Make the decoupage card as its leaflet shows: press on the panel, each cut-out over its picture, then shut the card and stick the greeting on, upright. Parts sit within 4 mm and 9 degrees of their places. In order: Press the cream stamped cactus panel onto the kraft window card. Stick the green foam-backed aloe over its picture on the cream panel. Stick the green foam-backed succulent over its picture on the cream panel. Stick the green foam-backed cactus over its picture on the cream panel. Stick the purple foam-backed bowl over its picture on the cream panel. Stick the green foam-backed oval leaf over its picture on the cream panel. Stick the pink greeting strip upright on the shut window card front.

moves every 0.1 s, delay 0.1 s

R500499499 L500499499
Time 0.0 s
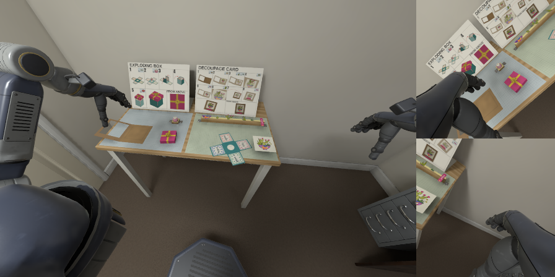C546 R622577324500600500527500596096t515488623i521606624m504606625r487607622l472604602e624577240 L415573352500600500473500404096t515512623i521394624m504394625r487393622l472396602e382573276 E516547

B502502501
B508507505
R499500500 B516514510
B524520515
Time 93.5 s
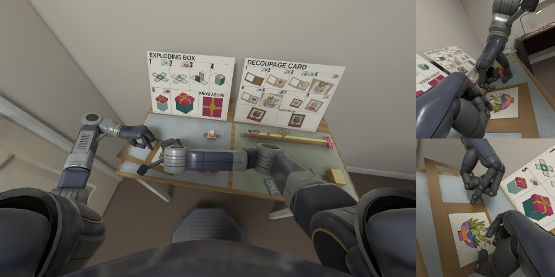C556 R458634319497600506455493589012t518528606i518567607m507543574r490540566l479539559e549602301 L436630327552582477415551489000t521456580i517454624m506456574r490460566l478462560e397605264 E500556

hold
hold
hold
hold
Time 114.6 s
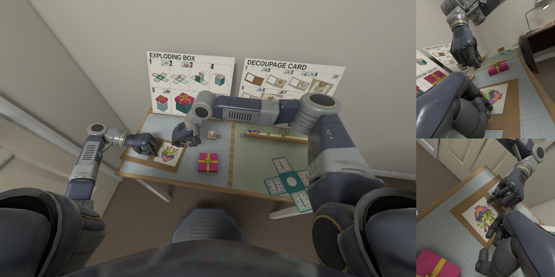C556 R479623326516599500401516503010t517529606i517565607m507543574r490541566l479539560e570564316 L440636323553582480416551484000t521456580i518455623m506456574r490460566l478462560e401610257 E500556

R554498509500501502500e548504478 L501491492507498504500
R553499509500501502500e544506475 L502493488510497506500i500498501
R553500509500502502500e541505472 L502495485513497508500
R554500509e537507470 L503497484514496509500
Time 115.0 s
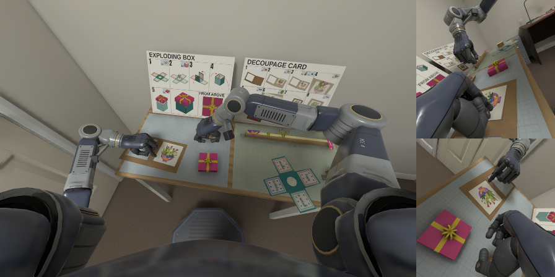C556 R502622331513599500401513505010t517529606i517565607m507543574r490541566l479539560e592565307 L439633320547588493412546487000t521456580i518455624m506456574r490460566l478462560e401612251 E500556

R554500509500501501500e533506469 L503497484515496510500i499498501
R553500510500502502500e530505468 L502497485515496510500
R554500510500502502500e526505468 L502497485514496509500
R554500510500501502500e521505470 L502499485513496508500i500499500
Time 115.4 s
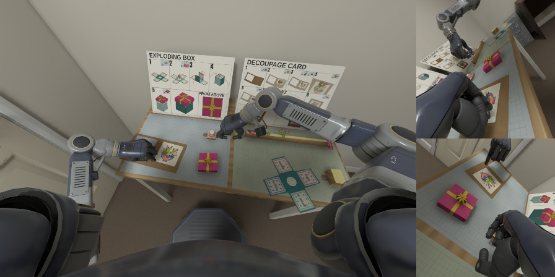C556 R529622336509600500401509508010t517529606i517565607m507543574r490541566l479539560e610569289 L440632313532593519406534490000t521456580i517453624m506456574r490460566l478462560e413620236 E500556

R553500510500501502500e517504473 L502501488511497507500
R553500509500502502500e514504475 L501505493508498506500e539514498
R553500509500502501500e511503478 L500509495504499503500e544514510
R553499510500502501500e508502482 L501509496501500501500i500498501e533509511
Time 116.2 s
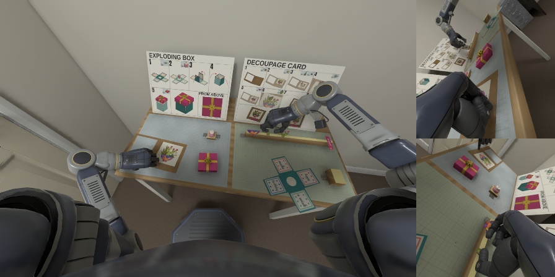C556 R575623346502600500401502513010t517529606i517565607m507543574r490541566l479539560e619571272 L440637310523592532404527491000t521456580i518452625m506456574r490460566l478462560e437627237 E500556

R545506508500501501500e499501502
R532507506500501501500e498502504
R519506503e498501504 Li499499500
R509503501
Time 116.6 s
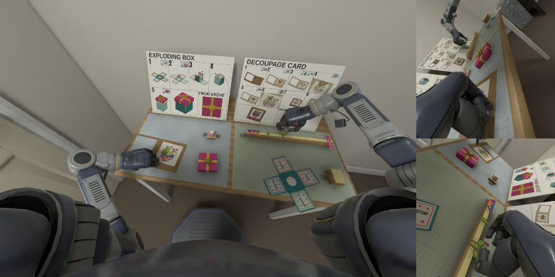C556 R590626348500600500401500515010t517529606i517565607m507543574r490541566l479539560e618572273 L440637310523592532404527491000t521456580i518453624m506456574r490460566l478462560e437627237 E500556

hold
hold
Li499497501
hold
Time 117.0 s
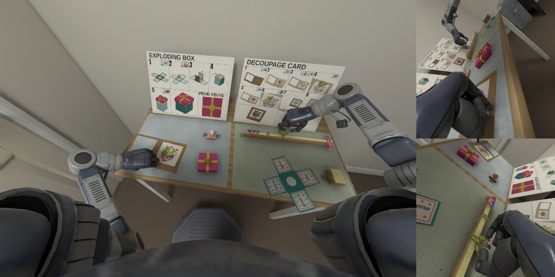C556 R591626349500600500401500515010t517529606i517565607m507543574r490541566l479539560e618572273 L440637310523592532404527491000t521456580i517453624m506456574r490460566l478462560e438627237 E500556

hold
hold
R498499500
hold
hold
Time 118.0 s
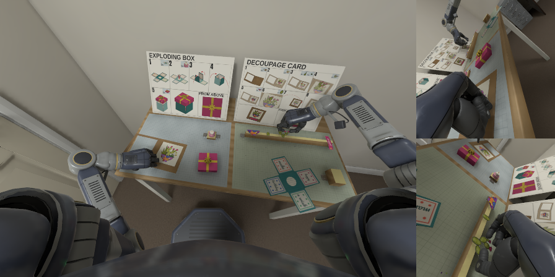C556 R590627348500600500401500515010t517529606i517565607m507543574r490541566l479539560e618573272 L440637310523592532404527491000t521456580i517451625m506456574r490460566l478462560e438627237 E500556

R495511493
R497508497
R499505499
R500503499
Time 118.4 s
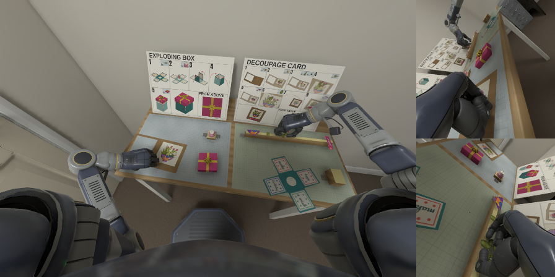C556 R588632346500600500401500515010t517529606i517565607m507543574r490541566l479539560e618576270 L440637310523592532404527491000t521456580i517452625m506456574r490460566l478462560e438627237 E500556

R500502499
hold
Ri500500501
hold
Rt500504500i500497501 Li500502499
Rt500505500i500496501
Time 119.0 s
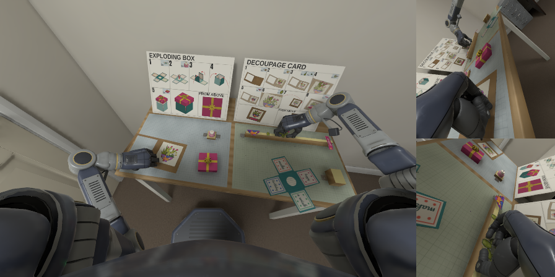C555 R588633346500600500401500515010t517529606i518565607m507543574r490541566l479539560e618576270 L440637310523592532404527491000t521456580i517451625m506456574r490460566l478462560e438627237 E500556

R500500499500499500500i500496500 Li500503499
Ri500495500 Li500502499
Ri500495500 Li500503499
Rt500501500i500498500
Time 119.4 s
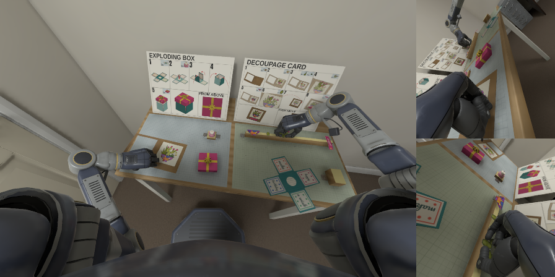C555 R588633346500600500401500514003t517534606i518561607m507543574r490541566l479539560e618576270 L440637310523592532404527491000t521456580i517452625m506456574r490460566l478462560e438627237 E500556

Rt500502500i500501500 Li499500500
Rt500503500 Li500501500
Li500502499
Rt500502500 Li500503499
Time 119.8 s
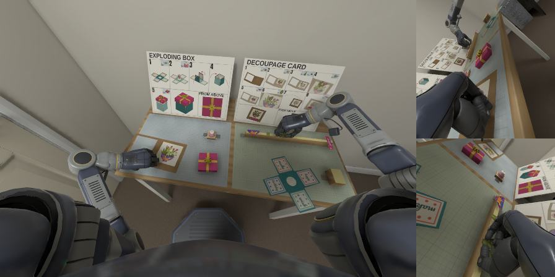C555 R588633346500600500401500514001t517537606i518561607m507543574r490541566l479539560e618576270 L440637310523592532404527491000t521456580i517452625m506456574r490460566l478462560e438627237 E500556

Rt500502500
hold
Rt500498500 Li500499500
Rt500500499i500497499m500500498r500500498l500500499
Rt500501498m500500497r500500497l501500497
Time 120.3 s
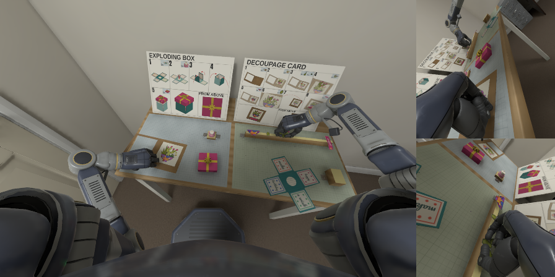C556 R588633346500600500401500514001t518537606i518561607m507543574r490541566l479539560e618576270 L440637310523592532404527491000t521456580i518454624m506456574r490460566l478462560e438627237 E500556

Ri500497499m500500497
Rm500500497r499500497
Rm500500497r499500497l500500498
Rm500500497l500500498
Ri500497499m500500497r500500497l500500498 Li499498501
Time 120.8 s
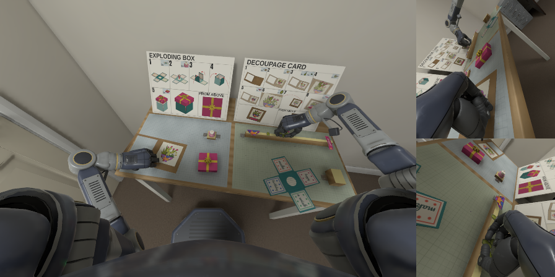C556 R588633345500600500401500514000t518537605i518561607m507543570r490541562l479539556e618576270 L440637310523592532404527491000t521456580i518454624m506456574r490460566l478462560e438627237 E500556

Rm500500497l501501498
Rm500500497r500501497l501501498 Li499497501
R500499499m500501498l500501498 Li499497501
Rm500501498 Li499497501
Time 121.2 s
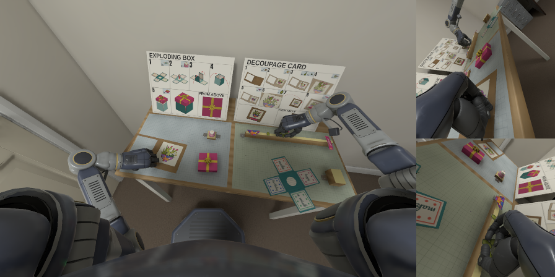C556 R588633346500600500401500514000t518537605i518560607m507543566r490541559l479540554e618576270 L440637310523592532404527491000t521456580i517454624m506456574r490460566l478462560e438627237 E500556

R500498499t500501500r500501499l500501499 Li499497501
R499497499t500501500i500499500m500500501r500501500l500500501
R499495499m500500502r500500501
R498493499m500500503r500500502
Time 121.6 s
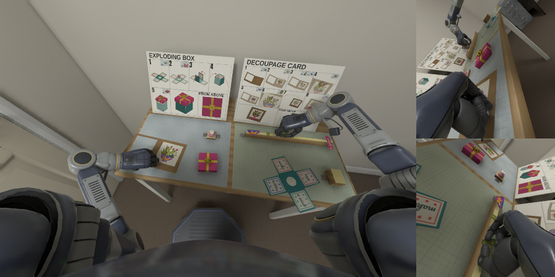C556 R588633345500600500401500514000t517537606i518559607m507544565r490542558l478541552e618576270 L440637310523592532404527491000t521456580i517451625m506456574r490460566l478462560e437627237 E500556

R494489499l501500501e502493501
R487484498500501500500e503491499
R475480496e503492499
R463481494499501500500e501496501 Li500501500
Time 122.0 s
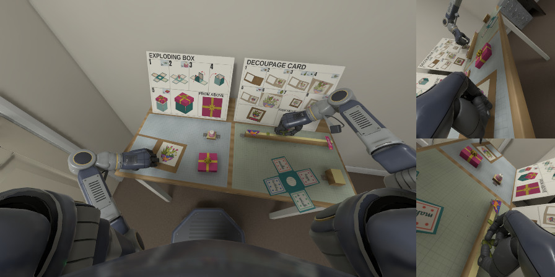C556 R586628345500600500401500515000t517537606i518560607m507544567r490542560l479541554e619574269 L440637310523592532404527491000t521456580i517451625m506456574r490460566l478462560e438627237 E500556

R454487492498501501500e499498504
R449494492498501501500e497500508
R447498492e495502511
R446499492499501501500e494501514
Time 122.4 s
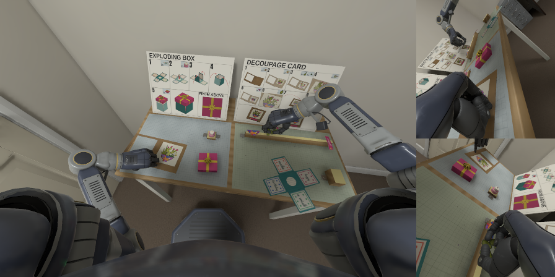C555 R567623342500600497401500516000t517537606i518560607m507544567r490542560l479541554e619572271 L440637310523592532404527491000t521456580i517451625m506456574r490460566l478462560e438627237 E500556

R446499492498502501500 Li500501500
R446499492 Li500502499
R447499492499501500500e488501522
R447499491499502501500e486499524
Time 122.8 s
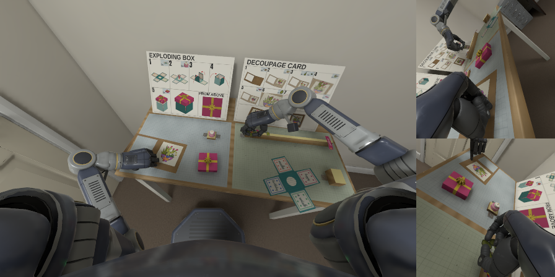C556 R543622339499600495402500518000t517537606i518560607m507544567r490542560l479541554e615573278 L440637310523592532404527491000t521456580i517452625m506456574r490460566l478462560e438627237 E500556

R447499492498502501500e483498527
R447500492e480498529
R447500492499501501500e477498529
R447499492499502501500e474497529
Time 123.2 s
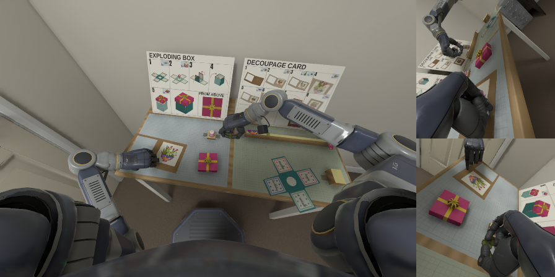C556 R517622335499600492402500520000t517537606i518560607m507544567r490542560l479541554e605571294 L440637310523592532404527491000t521456580i518455624m506456574r490460566l478462560e438627237 E500556

R447499492499502501500e469497530 Li499498501
R447500491498501501500t501502499e466498529
R448500492498501501500i500498499m500500499e463498527
R448499492499502501500r500500499l500500499e461497525 Li499497501
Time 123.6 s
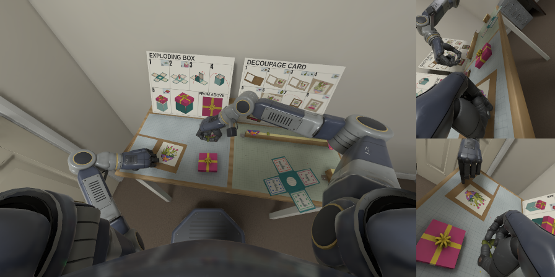C556 R496623332498599489402500522000t517537606i518560607m507544567r490542560l479541554e594570304 L440637310523592532404527491000t521456580i518454624m506456574r490460566l478462560e438627237 E500556

R448499492499502500500t501503499m500500498r500500498e458496523 Li499497501
R448500492499501501500e456499519
R451505492499501501500m500500498r500501498l500500499e458503514 Li499497501
R455512493499502501500e459506510
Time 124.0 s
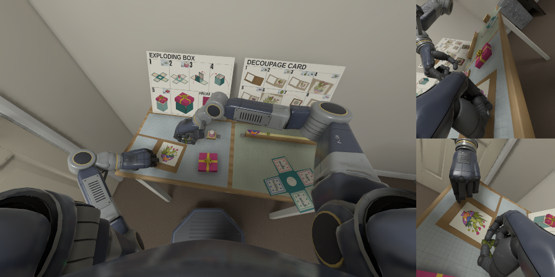C556 R470623328497599486403500524000t518537606i518560607m507544566r490542558l479541553e571569315 L440638310523592532404527491000t521456580i517452625m506456574r490460566l478462560e438627237 E500556

R463522494e464511505
R471530495e471514501 Li500499500
R482527496500501501500
R490518498
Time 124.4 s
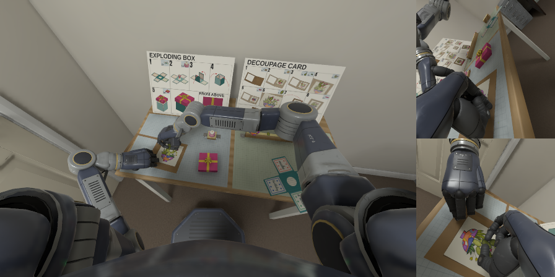C556 R456632326496599485403500526000t518537606i518560607m507544564r490543557l478541552e560573316 L440637310523592532404527491000t521456580i517451625m506456574r490460566l478462560e438627237 E500556

R496508499t500502499 L501501499i500502499
R500502499t500501500i500499500m500500501r500499501 Li500501500
Rm500500502r500499502l501500501
Rm500500503l501500502 Li500502500
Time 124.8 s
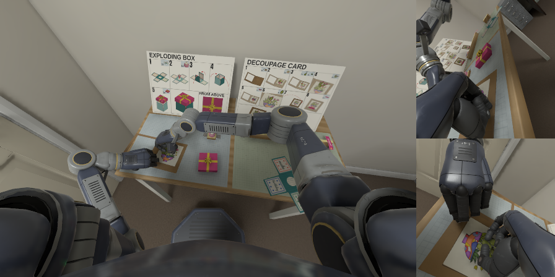C556 R452637325496599485404500526000t518537606i518560607m507544565r490542558l478541552e556575316 L440637310523592532404527491000t521456580i517451625m506456574r490460566l478462560e438627237 E500556

Rt501501499 Li500501500
hold
hold
R502499499
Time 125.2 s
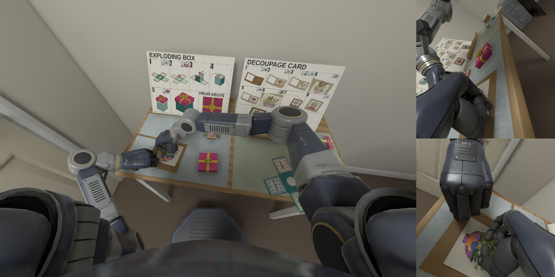C556 R453637325496599485404500526000t518537606i518560607m507544567r490542560l479541554e557575316 L440637310523592532404527491000t521456580i517452625m506456574r490460566l478462560e438627237 E500556

hold
hold
hold
R500503499500499500500
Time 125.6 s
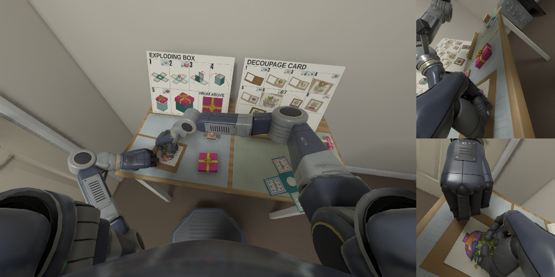C556 R453636325496599485404500526000t518537606i518560607m507544567r490542560l479541554e557575316 L440637310523592532404527491000t521456580i517452625m506456574r490460566l478462560e438627237 E500556

R500506499
R500507499500499500500
R501507499
R501506499
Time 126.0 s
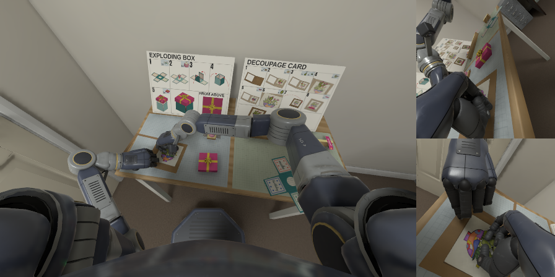C556 R453640325496599485403500525000t518537606i518560607m507544567r490542560l479541554e556577315 L440637310523592532404527491000t521456580i517452625m506456574r490460566l478462560e438627237 E500556

R501504499
hold
R500500499t500501500r500500501
hold
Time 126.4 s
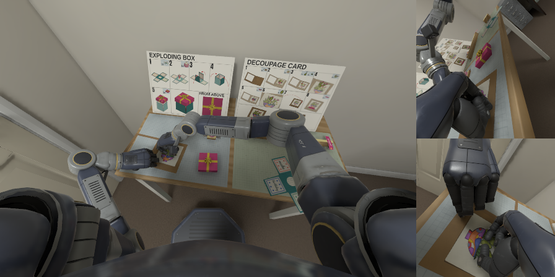C556 R453641325496599485403500525000t518537606i518559607m507544567r490542560l479541554e556578315 L440637310523592532404527491000t521456580i517452625m506456574r490460566l478462560e438627237 E500556

hold
hold
Rt500500499
Rt500499500i500501500
Rt500497500i500502500
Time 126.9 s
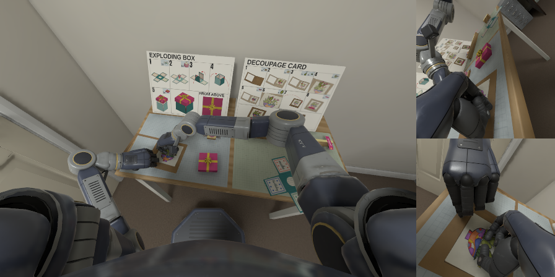C556 R453641325496599485403500525000t518537606i518559607m507544567r490542560l479541554e556578315 L440637310523592532404527491000t521456580i517452625m506456574r490460566l478462560e438627237 E500556

Rt500496501i499504500
Rt500496500
hold
Rt500498500i500501500m500499503r500500502l500500502
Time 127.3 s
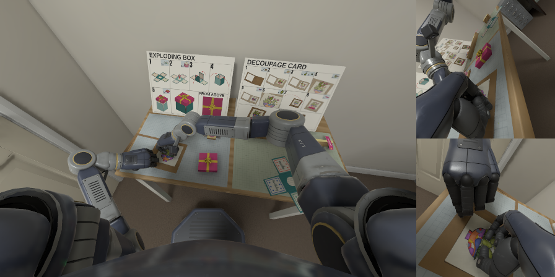C556 R453641325496599485403500525006t518533606i518563608m507544567r490542560l479541554e556578315 L440637310523592532404527491000t521456580i517452625m506456574r490460566l478462560e438627237 E500556

Rt500498500m500499505
R501499499m500500505
Rm500500504r500500502l500500502
hold
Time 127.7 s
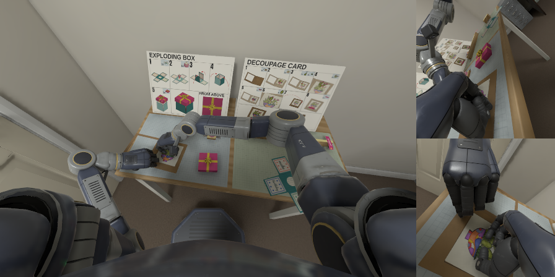C556 R453641325496599485403500525008t518531606i518564608m507544573r490542563l479541557e556578315 L440637310523592532404527491000t521456580i517452625m506456574r490460566l478462560e438627237 E500556

Rr499500502
R500497500l500499501
R500496500r500499501
R501495499r500499501l500499501
R501495498
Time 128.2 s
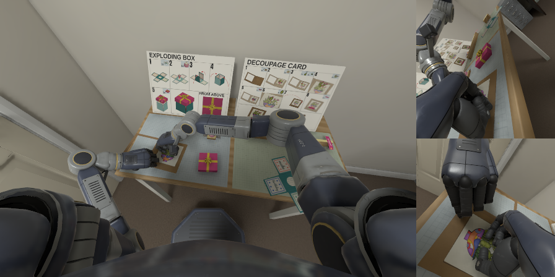C556 R453640326496599485403500525008t518531606i518564608m507543574r490541564l478540558e556578315 L440637310523592532404527491000t521456580i517452625m506456574r490460566l478462560e438627237 E500556

Rr500499501
Rl501500501
Rr500500501
hold
Li500500499
R503498500502500496500
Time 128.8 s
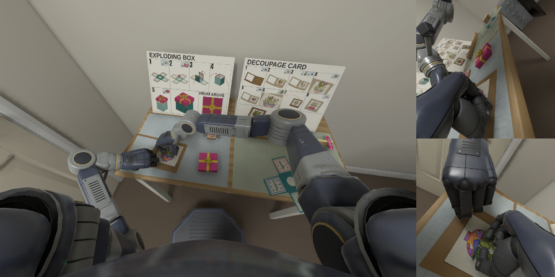C556 R453639325496599485403500525008t518531606i518564608m507543574r490540566l479539560e557577315 L440637310523592532404527491000t521456580i517452625m506456574r490460566l478462560e438627237 E500556

R506498500504500491500e491482506
R508498499505500487500
R509498499506500486500
R507499499505499490500
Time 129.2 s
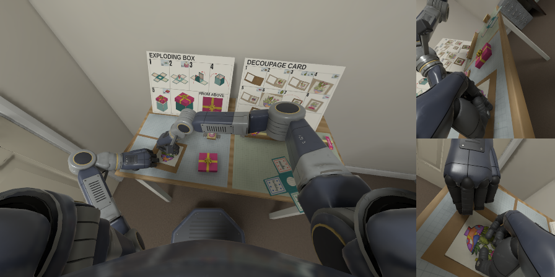C556 R455639326508599490404510525008t518531606i518564608m507543574r490540566l479539560e553571317 L440638310523592532404527491000t521456580i517453624m506456574r490460566l478462560e438627237 E500556

R505501499503499494500
R503503500 Li500498500
R501504500
R500504499 Li500497500
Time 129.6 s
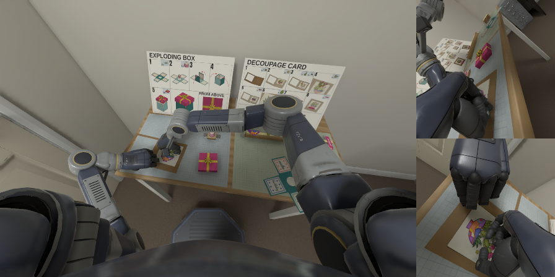C556 R458639326518598495405519525008t518531606i518564608m507543574r490540566l479539560e550568318 L440637310523592532404527491000t521456580i517453624m506456574r490460566l478462560e438627237 E500556

R501503499 Li499496501
hold
Li499495501
Ri500501501 Li499495501
R501501498 Li499494501
Rt499495500i499505501 Li499494501
R501497498t499489502i498512501 L501498499i499493501
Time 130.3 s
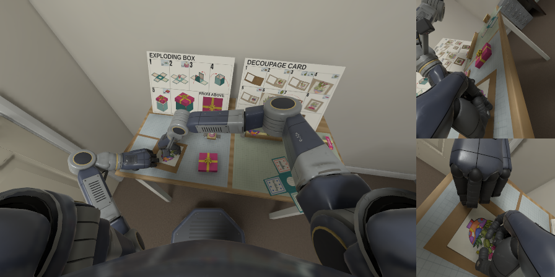C556 R458640326518598495405519525008t518531606i518563607m507543574r490540566l479539560e550569318 L440638310523592532404527491000t521456580i517452624m506456574r490460566l478462560e438627237 E500556

R503491499500501500500i498514501 L501496499i499493501e501501503
R508480501501503500500t499494500 L501492499i500497501e499500504
R514471502501505500500i500501500 L501489500i500501500
R522466504501509501500e523478502 L495487499
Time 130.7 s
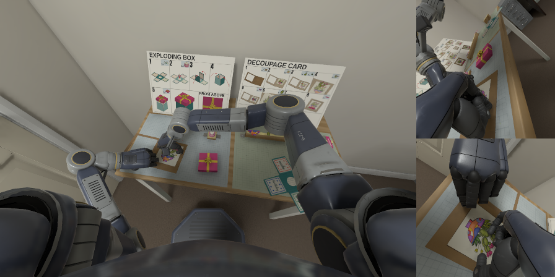C556 R459636326518598495406519527024t517520608i516576608m507543574r490540566l479539560e552566318 L440636310523592532404527491000t521456580i517450625m506456574r490460566l478462560e439627237 E500556

R530468505501512501500i500497500e531478500 L489486499
R537479507502515501500e534483497 L482486500i500501500
R541489508502517501500 L476487500
R544496508502518501500 L472488499500499500500
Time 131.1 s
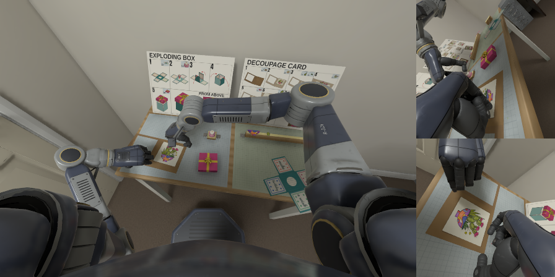C556 R474623329515599494413516547024t516520606i516574608m507543574r490540566l479539560e569557317 L434629310523592532404527491000t521456580i517452625m506456574r490460566l478462560e425624237 E500556

R545499508502518501500 L473489500500498500500
R545500508502518501500e537497486 L477490501498495500500
R545500508502518501500e536495484 L482492502496492500500
R545500508502518501500e534499482 L487494502494488500500
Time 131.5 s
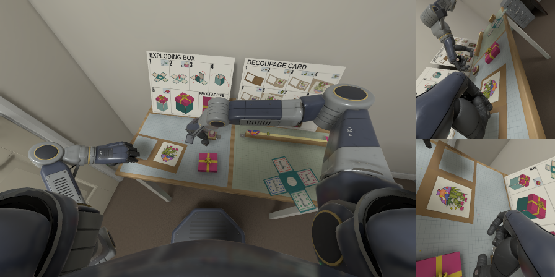C556 R491622333511599494427513567024t516520606i516574608m507543574r490540566l479539560e582556313 L423625310522593531405527487000t521456580i517453624m506456574r490460566l478462560e417622237 E500556

R545499508502518501500e533500480 L491496503492485500500
R545500508502518501500e530500479 L493497504492483500500
R545500509502518501500e530500477 L493497504492483500500
R545500508502518501500e527501476 L492497504492484500500
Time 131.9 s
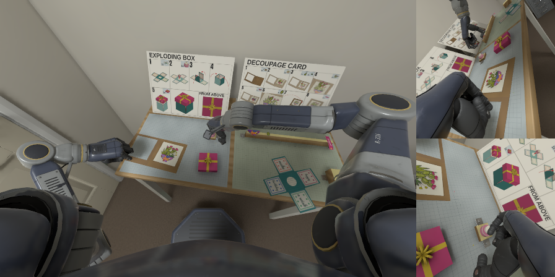C556 R513622338507600494451508587024t516520606i516574608m507543574r490540566l479539560e601556301 L418623312515596524411524461000t521456580i517453624m506456574r490460566l478462560e415621237 E500556

R544499508502519501500e525500476 L492497504492484500500
R544499508502519501500e522501476 L492497504492483500500
R544500508502518501500e521501475 L492496504492484501500
R545500508502518501500 L491496504492484501500
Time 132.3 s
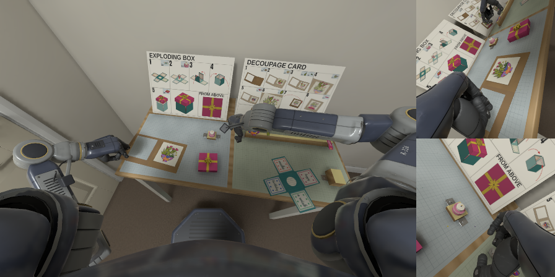C556 R530622341504600496475505597024t516520606i516574608m507543574r490540566l479539560e609556293 L414623314511598516422519440000t521456580i517453624m506456574r490460566l478462560e414620238 E500556

R544501508502518501500 L491497504492484500500
R542505507502517501500e513505478 L492497504492484500500
R539507507502516501500e510505481 L492497505491483500500
R529507506502512500500e507506486 L492497505491483500500e487493501
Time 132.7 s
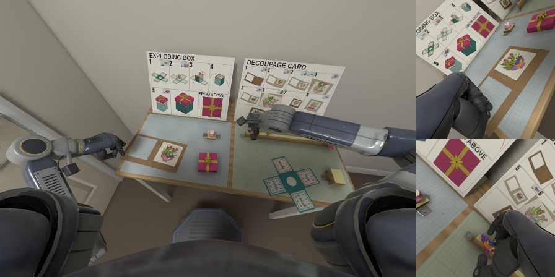C556 R549623345501600498501502600024t516520606i516574608m507543574r490540566l479539560e617558282 L410621316508600505440509421000t521456580i517453624m506456574r490460566l478462560e411619239 E500556

R518505503501508500500e503505492 L491497504492484500500e487492500
R508503501e502501497 L491497503492484500500
L491497504492484500500
R500499499 L491497504492484500500
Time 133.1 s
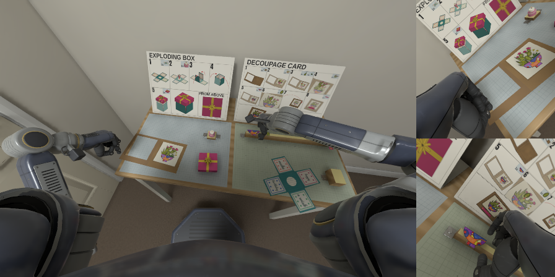C556 R558626347500600500515501599023t516520606i516574608m507543574r490540566l479539560e619560277 L406620317509599494462498408000t521456580i517453624m506456574r490460566l478462560e406616240 E500556

L491498504492484500500
L491497504492483500500
L491497504492483500500
R500500499 L491497504492484500500
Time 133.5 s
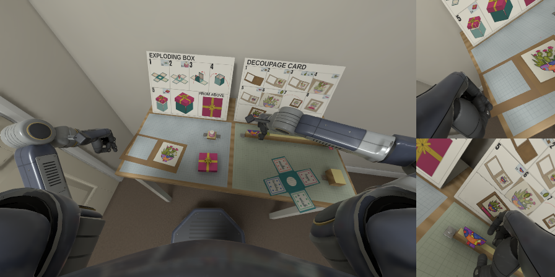C556 R558626347500600500515500599023t516520606i516574608m507543574r490540566l479539560e619559277 L402619319513598483490484402000t521456580i517453624m506456574r490460566l478462560e401612245 E500556

L491497504492484500500
L491497504492484501500
L491497504492484500500e487488510
L491497504491484500500e482483507
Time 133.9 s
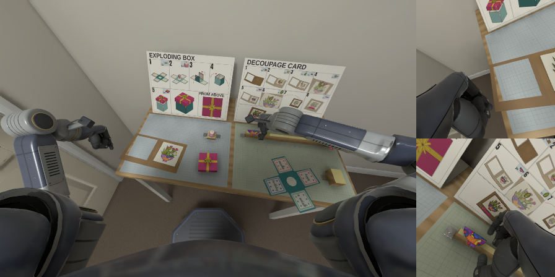C556 R558626347500600500514500599023t516520606i516574608m507543574r490540566l479539560e619560277 L398618321518595474514472405000t521456580i517453624m506456574r490460566l478462560e396608249 E500556

L490498504491484500500e479478504
L490498504492484500500e478475503
L491497503492484500500e479474503
L491497503492483500500e480473504
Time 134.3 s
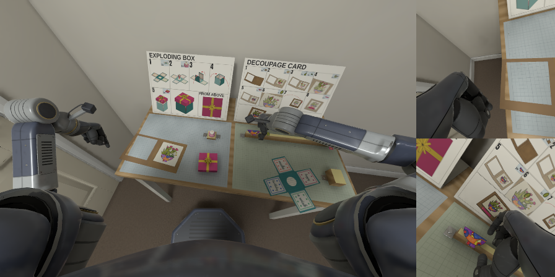C556 R558626347500600500514500599023t516520606i516574608m507543574r490540566l479539560e619559277 L394617323525591468533461414000t521456580i517453624m506456574r490460566l478462560e389600250 E500556

L491497503492483500500e482472506
L491497503492484500500e486474507
L492497503493486500500e489477508
L494498502495490500500e492483507
